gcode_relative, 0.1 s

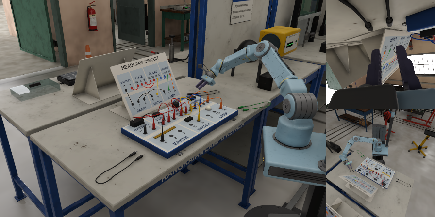R 572 -414 32, 64 51 -57, -62 79 1, 23. Base. Camera 335 1231 666, 24 -87 -43, -96 -27 0

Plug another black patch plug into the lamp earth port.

G91 G1 X0.1 Y-0.1 Z-3.1
